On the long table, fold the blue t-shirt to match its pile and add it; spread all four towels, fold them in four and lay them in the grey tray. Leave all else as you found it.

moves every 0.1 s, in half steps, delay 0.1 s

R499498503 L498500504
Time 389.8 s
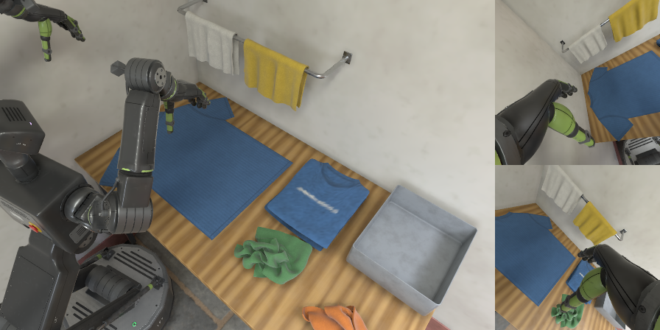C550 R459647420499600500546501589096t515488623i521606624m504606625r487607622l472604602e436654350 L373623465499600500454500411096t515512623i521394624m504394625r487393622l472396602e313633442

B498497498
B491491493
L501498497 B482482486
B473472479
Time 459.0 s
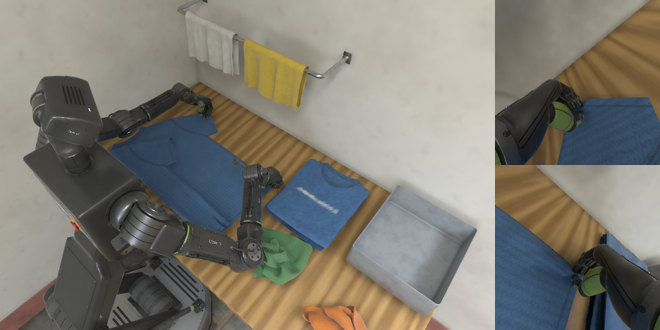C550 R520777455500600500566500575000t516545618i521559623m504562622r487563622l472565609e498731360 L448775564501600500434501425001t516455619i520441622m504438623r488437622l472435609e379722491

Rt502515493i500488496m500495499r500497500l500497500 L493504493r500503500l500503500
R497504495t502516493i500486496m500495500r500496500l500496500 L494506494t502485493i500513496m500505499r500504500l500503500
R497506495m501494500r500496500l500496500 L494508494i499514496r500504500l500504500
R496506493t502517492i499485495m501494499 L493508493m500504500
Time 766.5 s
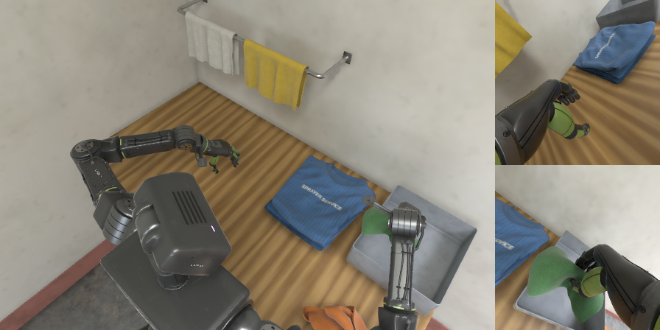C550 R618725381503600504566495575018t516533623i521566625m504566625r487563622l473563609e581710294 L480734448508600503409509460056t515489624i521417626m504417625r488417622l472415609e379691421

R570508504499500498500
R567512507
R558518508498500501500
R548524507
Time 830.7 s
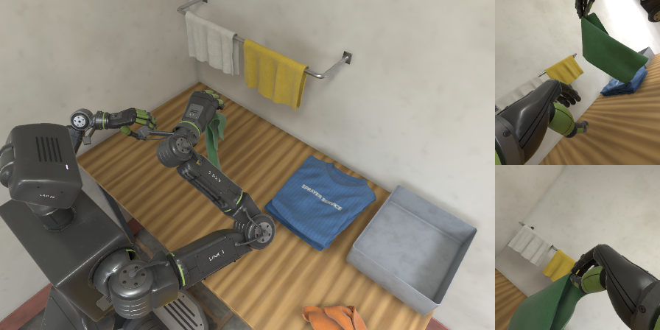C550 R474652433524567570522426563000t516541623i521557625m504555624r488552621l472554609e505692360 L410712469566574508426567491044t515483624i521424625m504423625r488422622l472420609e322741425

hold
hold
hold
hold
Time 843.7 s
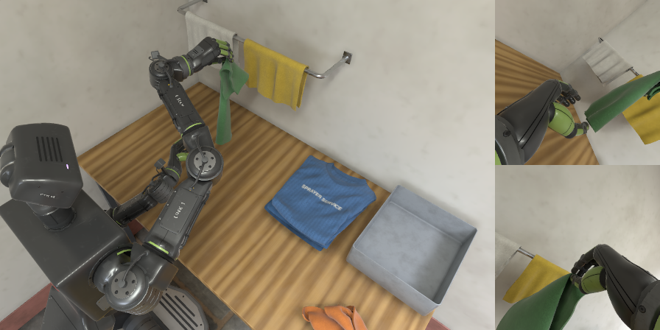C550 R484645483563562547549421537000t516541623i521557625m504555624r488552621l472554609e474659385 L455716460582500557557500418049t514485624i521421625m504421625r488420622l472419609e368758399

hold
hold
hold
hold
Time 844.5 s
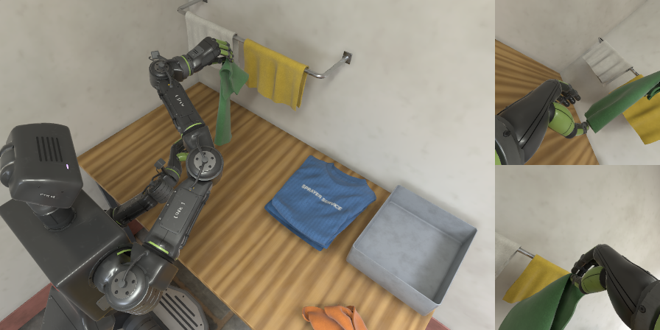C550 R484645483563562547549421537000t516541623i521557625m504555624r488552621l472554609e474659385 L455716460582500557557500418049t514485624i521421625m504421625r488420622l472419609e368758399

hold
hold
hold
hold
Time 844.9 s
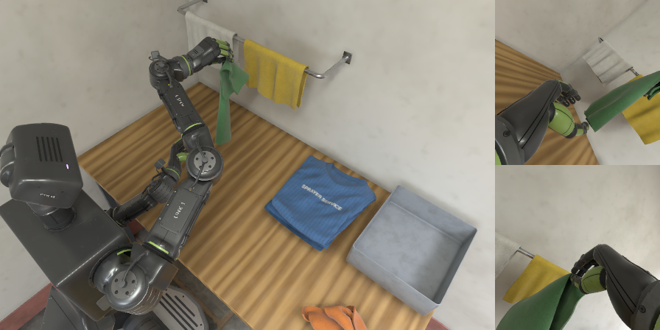C550 R484645483563562547549421537000t516541623i521557625m504555624r488552621l472554609e474659385 L455716460582500557557500418049t514485624i521421625m504421625r488420622l472419609e368758399

hold
hold
hold
hold
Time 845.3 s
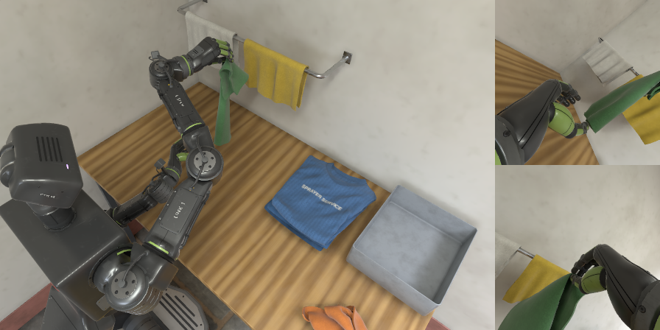C550 R484645483563562547549421537000t516541623i521557625m504555624r488552621l472554609e474659385 L455716460582500557557500418049t514485624i521421625m504421625r488420622l472419609e368758399

hold
L508490495498498504500t501502500i500498500m500499500r500499500l500498500e520496506
L518484491494496509500t501503500i500497500m500497500r500497500l500497500e538492514
L527480490492494510500e548488521
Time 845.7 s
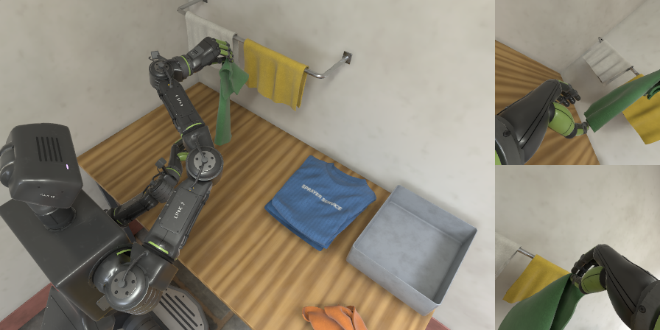C550 R484645483563562547549421537000t516541623i521557625m504555624r488552621l472554609e474660385 L458715459581505558559500419053t515487624i521419625m504419625r488419622l472416609e372757400

L529480490492494510500t500504500i500496500m500496500r500496500l500496500e550482529
L530482495492494513500e554478534
L529482497488492515500t500504500i500497500m500497500r500497500e556474535
L528486503490492514500t500502500l500499500e552472535
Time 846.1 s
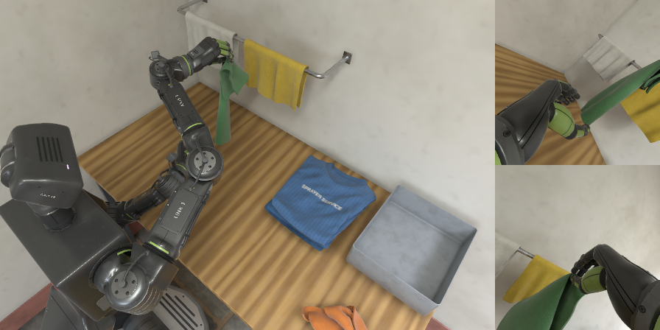C550 R484645483563562547549421537000t516541623i521557625m504555624r488552621l472554609e474659385 L463712459577515562562499422059t515490624i521416625m504416625r488416622l472413609e384753407

L525490510492494513500e542472539
L524496515492496510500e532474541
L525498520494496506500e526472543
L524500522496496505500e518472543
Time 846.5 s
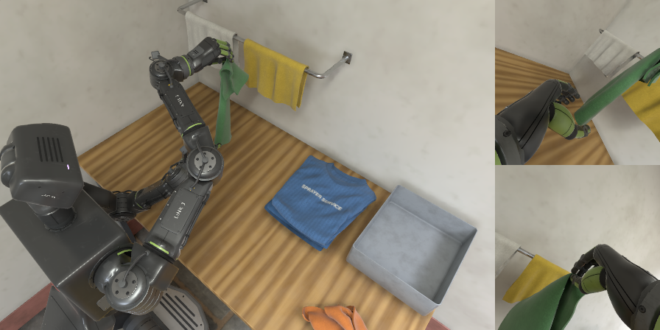C550 R484645483563562547549421537000t516541623i521557625m504555624r488552621l472554609e474659385 L470712463573524564566500425061t515491624i521415625m504415625r488415622l472412609e391747416

L523502523496496505500e515472541
L521506522e514474539
L519506518498498504500e510476534
L516506518498498504500e511482521
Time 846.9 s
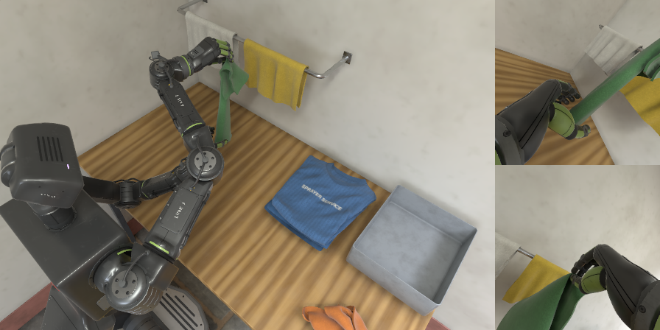C550 R484645483563562547549421537000t516541623i521557625m504555624r488552621l472554609e474660385 L474713467571528565568500426061t515491624i521415625m504415625r488415622l472412609e394741424

L514506515497498502500e511488510
L507504507
hold
hold
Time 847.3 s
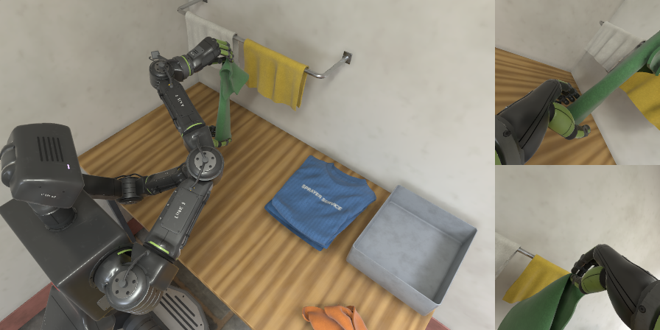C550 R484645483563562547549421537000t516541623i521557625m504555624r488552621l472554609e474659385 L476715470570529565568500427061t515491624i521415625m504415625r488415622l472412609e395740425

hold
Lt500498500i500502500m500503500r500502500l500503500
Lt500495500m500501500
Lt500498500i500502500m500502500
Lt500495500i500503500m500501500r500501500
Lt500498500i500504500m500504500r500503500l500503500
Lt500497500i500502500m500501500
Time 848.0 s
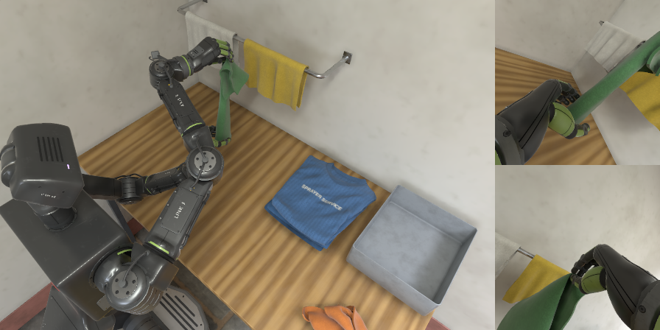C550 R484645483563562547549421537000t516541623i521557625m504555624r488552621l472554609e474659385 L476715470570529565568500427053t515487624i521419625m504418625r488417622l472416609e395740425

Li500502500m500502500
Lt500498500r500504500l500503500
Lt500492499i500505500m500503500
Lt500499500i500501500m500501500
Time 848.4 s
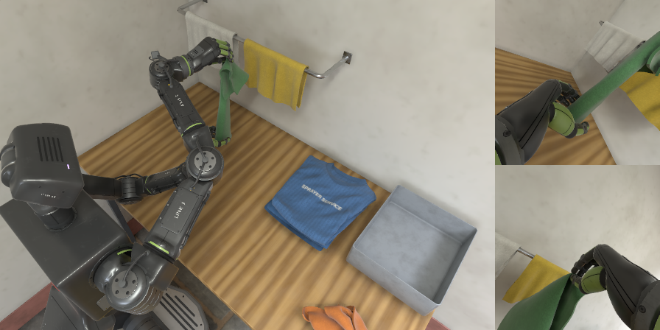C550 R484645483563562547549421537000t516541623i521557625m504555624r488552621l472554609e474659385 L476715470570529565568500427045t515482624i521422625m504420625r488422622l472420609e395740425

Lt500493500i500504500m500503500
Lt500502500i500501500
Lt500499500i500503500m500504500r500503500l500503500
Lt500498500m500501500r500506500l500506500
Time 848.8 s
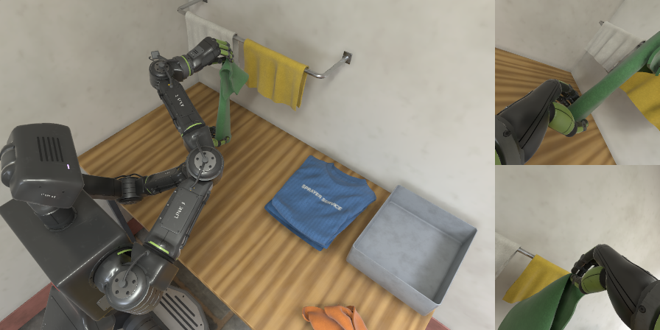C550 R484645483563562547549421537000t516541623i521557625m504555624r488552621l472554609e474659385 L476715470570529565568500427042t515481624i521425625m504423625r488424622l472422609e395740425

Lt500499500m500502500r500503500l500502500
Lt500496500i500502500r500505500l500504500
Lt500490498i500506499m500504499r500504500l500504500
Lt501484497i500509499m500505499
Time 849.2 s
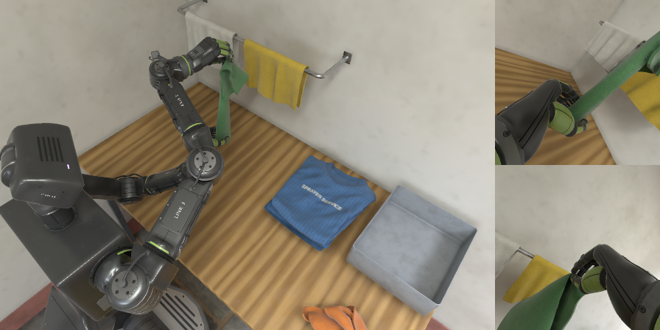C550 R484645483563562547549421537000t516541623i521557625m504555624r488552621l472554609e474659385 L476715470570529565568500427031t515474623i521429625m504426625r488430622l472428609e395740425

Lt501485496i500509498m500506499r500503500l500503500
Lt501489498i500507499m500505500r500503500l500503500
Lt500493498i500505499m500505499r500504500l500504500
Li500504500m500504500r500504500l501504500
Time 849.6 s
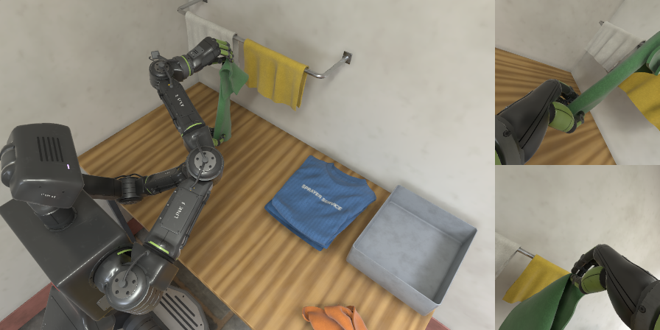C550 R484645483563562547549421537000t516541623i521557625m504555624r488552621l472554609e474659385 L476715470570529565568500427011t517461621i521437624m504432624r488433622l472431609e395740425

Lt500496499i500504499m500504499r500505500l501505500
Li500504500m500503500
Lt500497500m500503500r500503500l500503500
Lt500496499i500504499r500502500l500502500
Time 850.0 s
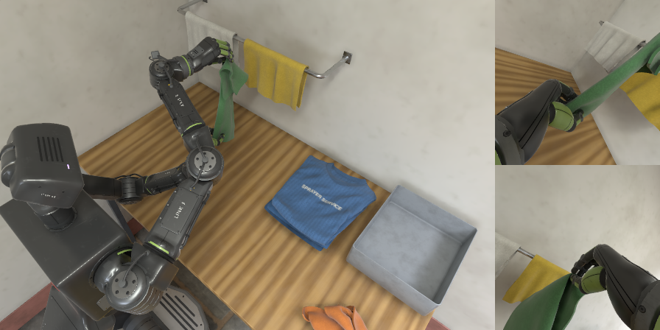C550 R484645483563562547549421537000t516541623i521557625m504555624r488552621l472554609e474659385 L476715470570529565568500427006t516459620i521440624m504436624r488438622l473436609e395740425

Lt500495499i499505499m500503500r500503500l500503500
hold
Lt500495499m500502500l500502500
Lt501494498i500506498m500502499r500502500l500502500
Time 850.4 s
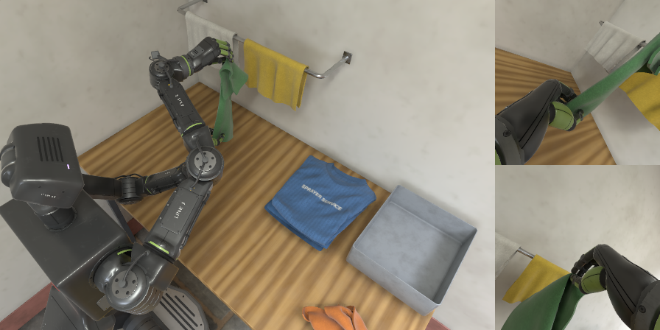C550 R484645483563562547549421537000t516541623i521557625m504555624r488552621l472554609e474659385 L476715470570529565568500427004t516458621i520440624m504439624r488440622l473439609e395740425

hold
Lt501494498i500507498m500502500r500502500
Ll500501500
hold
Lt500493498i500507498m500502500r500501500l500501500
Ll500501500
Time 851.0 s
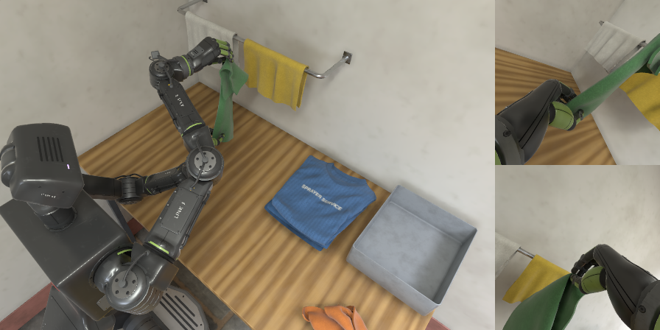C550 R484645483563562547549421537000t516541623i521557625m504555624r488552621l472554609e474659385 L476715470570529565568500427002t516458621i521441625m504440624r488443622l473441609e395740425

Li500508498r500501500l500501500
Lt500492497m500502499r500501500l500501500
Lr500501500l500501500
Li499508497m500503499r500501500l500501500
hold
Ll500501500
R501498490 L494498502502504503500t501491497i500509497r500501500
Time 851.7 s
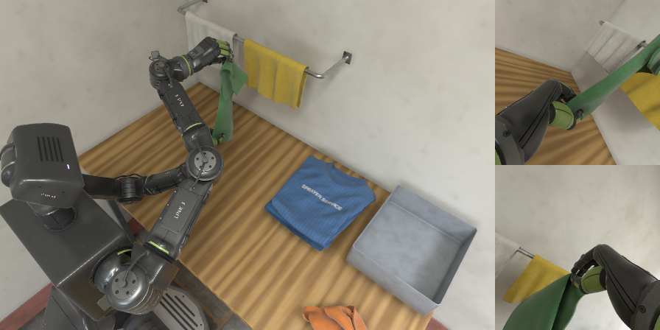C550 R484645483563562547549421537000t516541623i521557625m504555624r488552621l472554609e474659385 L476715470570529565568500427001t516458622i521441625m504442624r488444622l473443609e395740425

R503500483500498500500e518496491 L486498507504506509500
R505504482498498501500e522492486 L480500510505508511500
R507504481499498503500e522492486 L479500509505510511500
R506506480499498503500e523494485 L478500510506510513500
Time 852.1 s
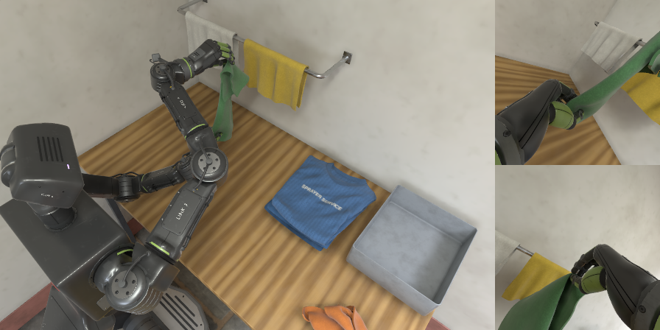C550 R485646480562563548550422538000t516541623i521557625m504555624r488552621l472554609e478658383 L472715472572533562563507423001t517458622i521441625m504442624r488445622l473443609e390741428

R507506478498498501500e524492482 L478498510506508513500
R505508478497496502500e524494482 L478498510506510513500
R506510477e524498482 L478498510504510514500
R508512476498498504500e523502485 L476498511505512516500
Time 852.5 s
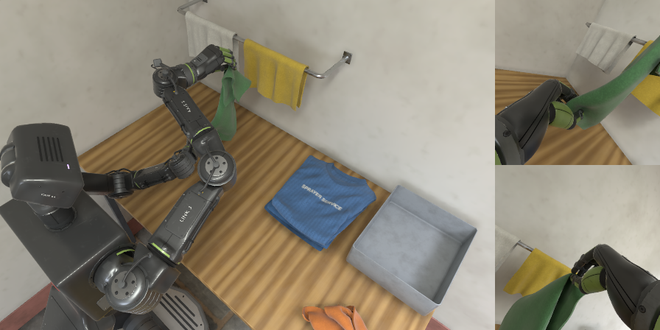C550 R486648476560564548550423540000t516541623i521557625m504555624r488552621l472554609e483657379 L468715474572538558556516419001t517458622i521441625m504442624r488445622l473443609e383741433

R508514476498496504500e527506482 L476500511507512514500
R508516476498496504500 L474500512508512516500
R509518473497496502500 L474500512508514519500l500501500
R510520472497496502500 L475500514508514519500
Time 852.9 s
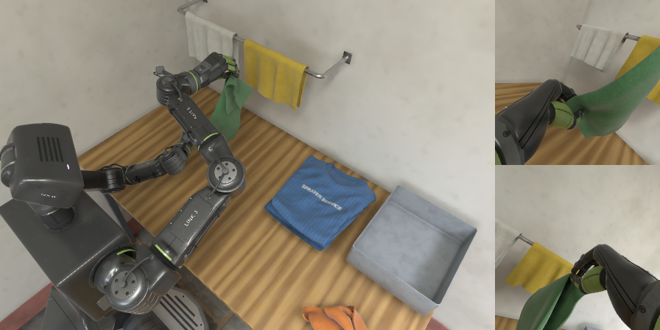C550 R488653470557566549550425544000t516541623i521557625m504555624r488552621l472554609e489659375 L462716478572545552544529415001t517458622i521441625m504442624r488445622l472444609e373740438

R509524470498496504500 L475498514508516519500
R509526470498496504500 L474498512508516519500m500502499
R511526469498496504500 L473500513509516521500
R511530469496496505500 L474500512510516522500
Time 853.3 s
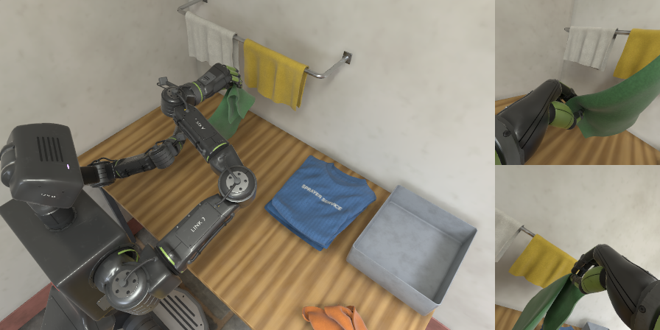C550 R490659464553569549551428547000t516541623i521557625m504555624r488552621l472554609e496663370 L456717481571553547528539413001t517458622i521441625m504442624r488445622l473444609e363737443

R512534468496496505500 L476500511508516523500e452472529
R513540465495496503500 L476500511508518523500r500501500
R513544465493494504500 L479498511510518522500
R513550465494494506500 L479498511510518522500
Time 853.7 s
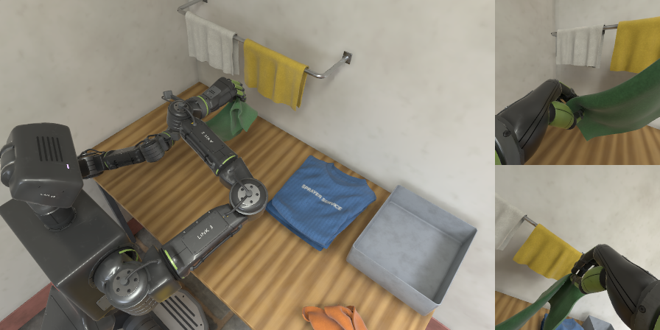C550 R492667458550572549551431551000t516541623i521557625m504555624r488552621l472554609e502668364 L452718483567561542512548413001t517458622i521441625m504443624r488446622l473444609e352731449

R513552465494494506500 L479498509510518522500t499490496
R512556468494494506500 L479500509508518523500
R511556469494494506500 L482500509508518523500
R509556473496496505500 L486500507510516522500
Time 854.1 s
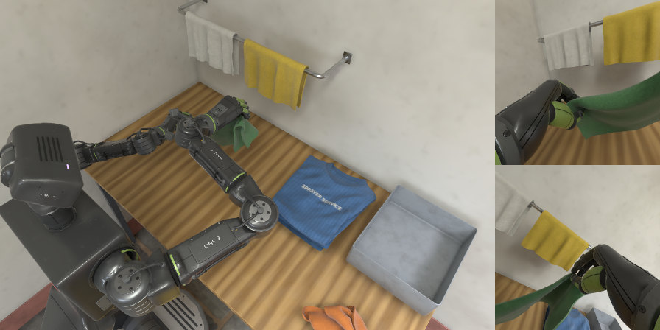C550 R495680452544576548552435556000t516541623i521557625m504555624r488552621l472554609e508676356 L447719486561570538491553416001t518458622i521441625m504443624r488446622l473444609e343724453

R507556474495496503500 L487500506509516521500
R505552478493496504500 L490502507508516519500
R501548480494494506500 L492502505508516519500
R501548483494494506500e511522476 L493502504508514519500
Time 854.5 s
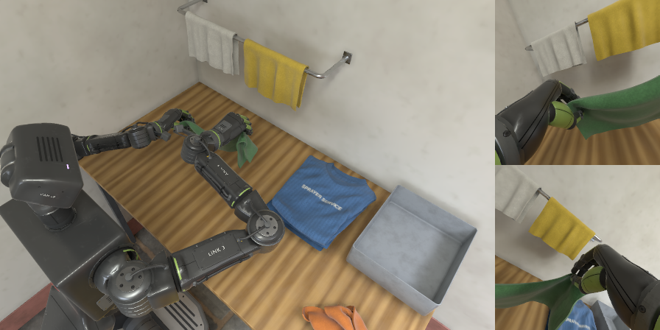C550 R495692447540579546552439560000t516541623i521557625m504555624r488552621l472554609e511683351 L445720488554576535473556422001t518458622i521441625m504443624r488446622l473444609e338718455

R502546482495496503500e507520481 L493502504508514519500
R502544484495496503500e508516480 L495502503507512517500
R500544486495496503500 L494504502505512516500e489478509
R501540487495498503500 L494502502507512514500
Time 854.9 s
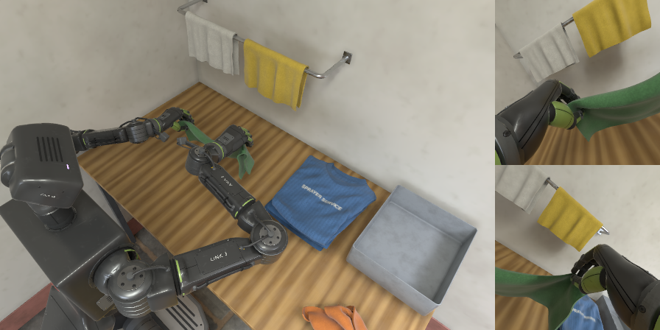C550 R496704444536582544552443564000t516541623i521557625m504555624r488552621l472554609e513687347 L443721489547582534457555429001t518458622i521441625m504443624r488446622l473444609e335713457

R500540488496496505500 L497502502506512513500
R500538488496496505500 L498504501506510513500
R500534488497498502500 L497504499506510513500
R499534491497498502500 L497504499505510511500
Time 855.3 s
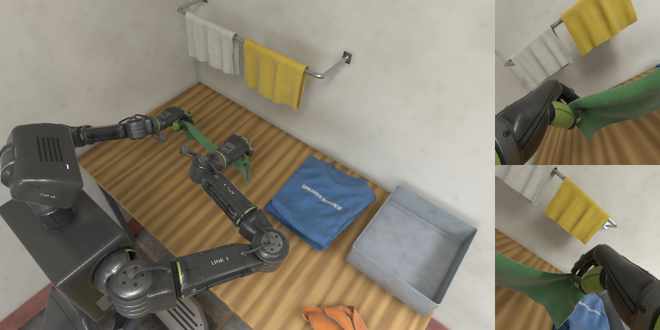C550 R495712442533585542552447567000t516541623i521557625m504554624r488552621l472554609e513691344 L443723490541584535446553435001t518458622i521441625m504443624r488446622l473444609e334710458

R499532491497496502500 L497502499505508511500
R499532491497498502500 L499502498505508511500
R497530492497498502500 L499504498503508512500
R497520495 L499502498503506508500
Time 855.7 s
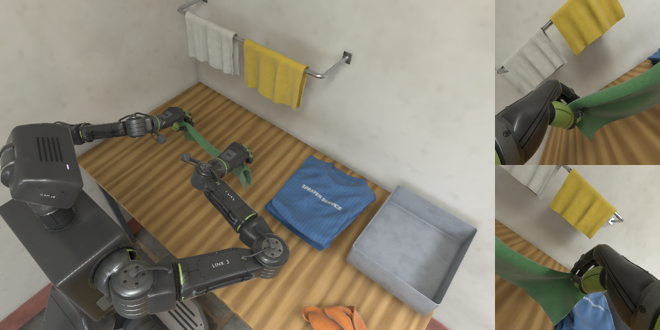C550 R495720441530586540551449570000t516541623i521557625m504554624r488552621l472554609e513695342 L442724490536587535438550440001t518458622i521441625m504443624r488446622l473444609e333708459

R501506497
hold
hold
hold
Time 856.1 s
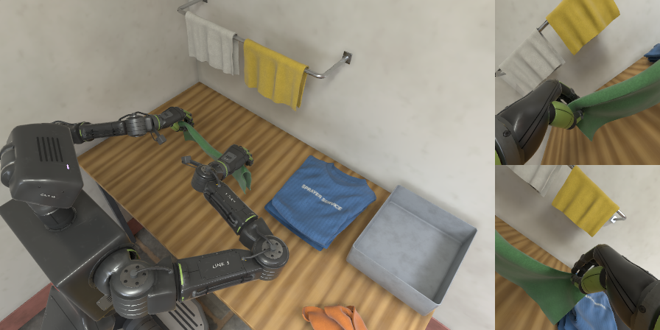C550 R495720441530586541551449569000t516541623i521557625m504554624r488552621l472554609e513696342 L442724490536587535437550440001t518458622i521441625m504443624r488446622l473444609e333708459

R499510496 L499510498
R499522496e501506494 L499522498
R502528496 L497528499502500499500
R502528496503500501500 L497528499
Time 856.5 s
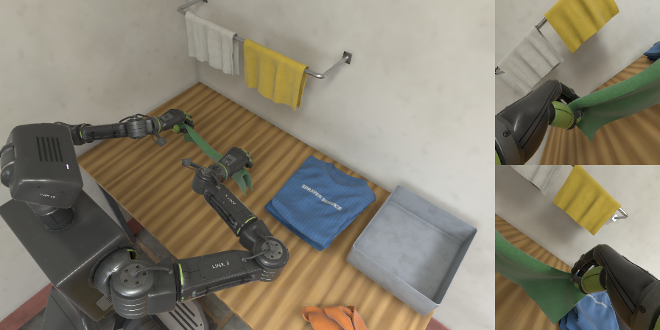C550 R495725440530586541551449569000t516541623i521557625m504554624r488552621l472554609e513697341 L442730490537586535438551441001t518458622i521441625m504443624r488446622l473444609e332709458

R501530494 L497530499502500499500
R501532494502498499500 L499532498
R501534497 L497534499501500497500
R499536496502500499500 L497536499
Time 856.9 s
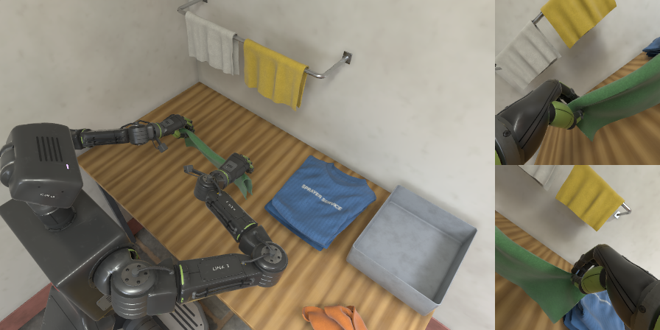C550 R495732440530586542550448569000t516541623i521557625m504554624r488552621l472554609e513702339 L441736491537586536438552441001t518458622i521441625m504443624r488446622l473444609e331713456

R498538497503500498500e495520496 L499538498503498498500e497516492
R497542495503500498500e495520496 L497538495503498498500
R493542490503500498500e493526493 L492540488503500498500
R488544482506500498500e491530489 L487540484504500495500
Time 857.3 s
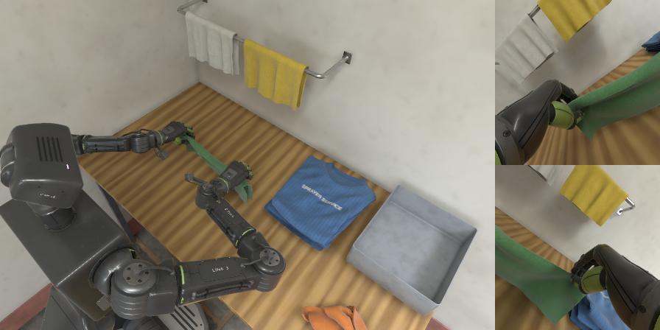C550 R494741439532584544550446568000t516541623i521557625m504554624r488552621l472554609e511707338 L441745490539584537439554441001t518458622i521441625m504443624r488446622l473444609e330716454

R482544476505500497500 L483540478506500494500
R477542472505500497500 L480538473
R476542470505500497500 L477538472505500497500
R478542469505502497500 L478536474506500494500
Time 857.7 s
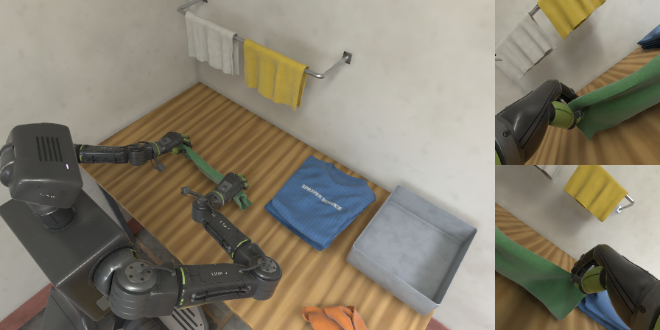C550 R490751434534582547548442566000t516541623i521557625m504554624r488552621l472554609e509714335 L436754485542582540441558443001t518458622i521441625m504443624r488446622l473444609e325721448

R477540472505502497500e489528490 L478532474504500495500
R477538472507500496500e489526490 L479530475505500497500
R477536472505500497500e488526489 L479528475505500497500
R480534473505500497500e488524489 L481526474504500495500
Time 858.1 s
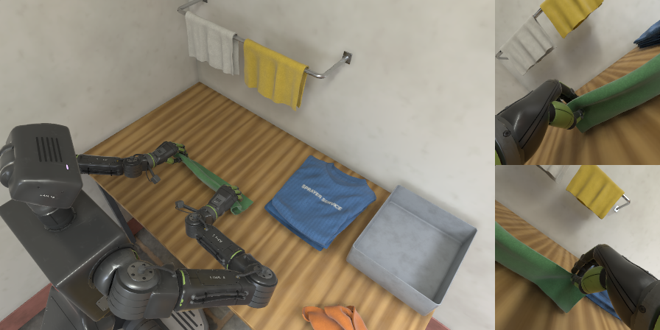C550 R485759428536579550547438563000t516541623i521557625m504554624r488552621l472554609e506720332 L432761480544579543443562445001t518458622i521441625m504443624r488446622l473444609e321725443

R479530475505500497500 L482522476504500495500
R479528475503500498500 L481520479503500498500
R482524476503500498500 L482518480503500498500
R483522478503500498500 L485516481503500498500
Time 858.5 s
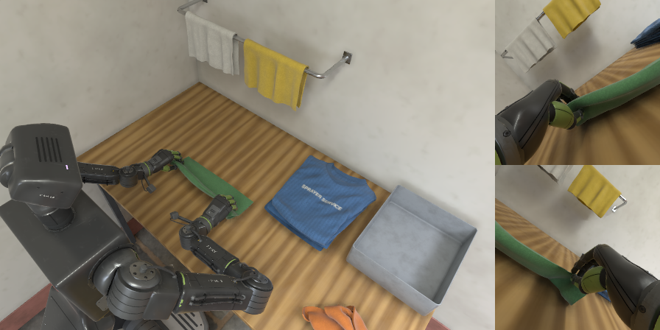C550 R480766423538576553545435561000t516541623i521557625m504555624r488552621l472554609e504725330 L427766475547576545445565447001t518458622i521441625m504443624r488446622l473444609e317728438

R484520479 L485514481503500498500
R485518481502500499500 L485512481
R485516481503500498500 L487510480501500497500
R486514483 L489508483
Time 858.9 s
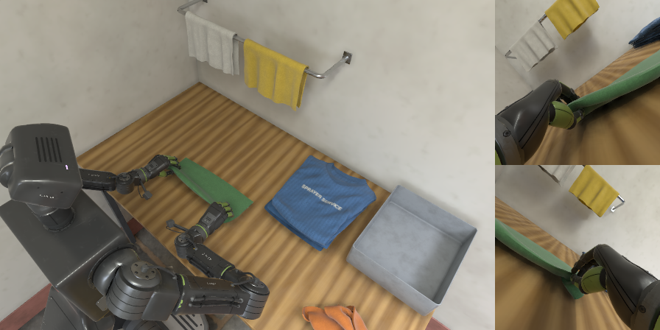C550 R477770419539575554544434560000t516541623i521557625m504555624r488552621l472554609e502729328 L425769472548575546446566448001t518458622i521441625m504443624r488446622l473444609e315729434

R491508489 L493504490502500499500
hold
hold
R501498497
R501498497 L499498498t499491497
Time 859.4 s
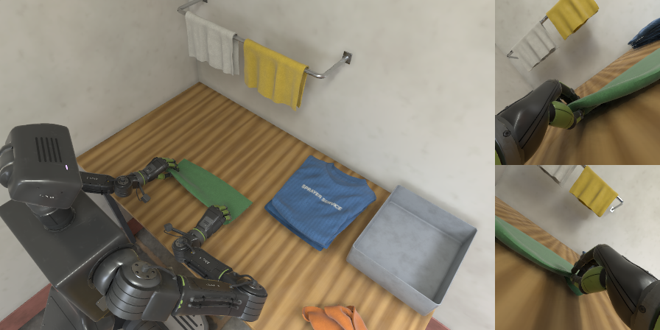C550 R476771418539575554544433560000t516541623i521557625m504555624r488552621l472554609e501730328 L424770471548575546446567448001t518458622i521441625m504443624r488446622l473444609e314729433

Rt500506498i500495498m501500500r500501501l500502500 Lt499495498i499507498m500501500r500498500l500498500
Rt499498501i500500499m500504501r500506501l500506500 Lt498505501i499501500m500497501r500493500l500494500
Rt499492501i500503500m500506501r500509500l500506500 Lt497511502i500497500m500495501r500492500l500494500
Rt499489502i499506501m500508501r500510500l500508500 L499496498t498513502i500494500m500492501r500492500l500493500
R501496497t499490501i500506501l500507500 L498496497t498512502i500493500r500494500l500493500
Rt500493500i500506500m500505500r500506500l500508500e503496505 L498494497i500494500m500495500r500494500l500493500
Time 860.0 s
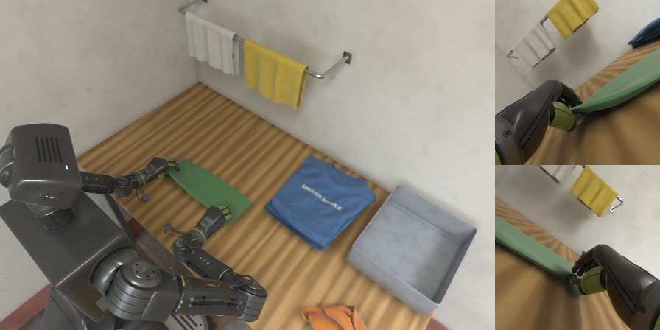C550 R476771418539575554544433560016t515532625i521562626m504563625r488562622l472563609e501729327 L424770471548575546446567448020t515470624i521436625m504436625r488437622l472436609e314729433

R501494497t500496500m500503500r500504500l500506500 L497494495t500504500i500496500m500496500r500495500l500494500
R499494496t500496500i500504500m500504500r500505500l500505500 L497492495t500504499i500496500m500495500r500494500l500494500
R498492494499502498500t500496500i500504500m500504500r500504500l500504500 L495492492i500497500
R497492492t500495500i500505500m500505500r500505500l500505500 L490492488t500505500i500496500m500496500r500495500l500495500
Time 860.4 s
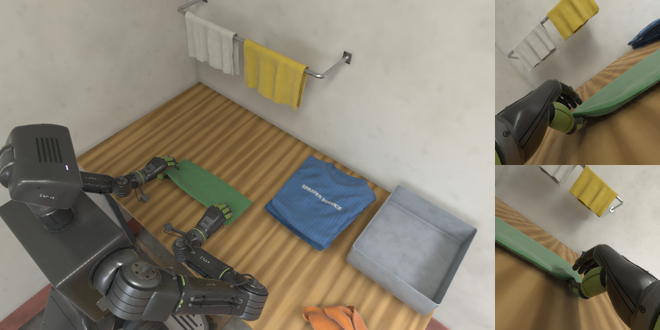C550 R476770418539575554544433560024t515528624i521566625m504566625r488567622l472569609e502729328 L423769470548574546446567448029t515475624i521431625m504431625r488431622l472429609e313728433

R491488487498500501500t500495500i500505500m500505500r500505500l500505500 L483490478499500503500e486480504
R487486480498500504500t500495500i500505500m500505500r500505500l500505500 L479488471498500504500t500503500i500497500m500497500r500497500l500497500
R485486481495500503500t500496500 L478486474496500505500
R489486483493498504500i500502500m500502500 L480486477494500506500i500498500
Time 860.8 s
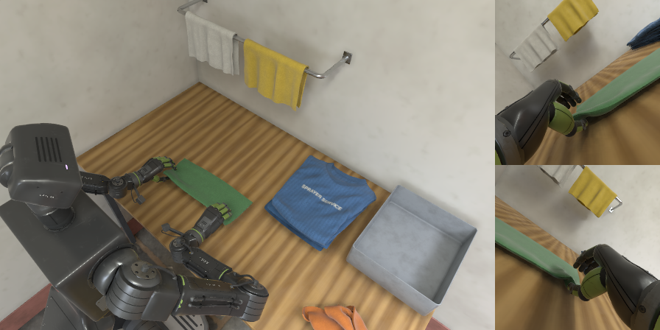C550 R474768414538577552545436562037t515521624i521573625m504573625r488574622l472575609e502729327 L419767465546576545445564447037t514479624i521427625m504427625r488426622l472424609e309724434

R491484487493498504500 L484484482494502506500m500499500l500499500
R493484490493498504500t500499500i500501500m500501500r500501500l500501500 L486484483494502506500t501501500
R495486492493498504500 L487482487494502506500
R497488492493500504500 L488482489494502506500
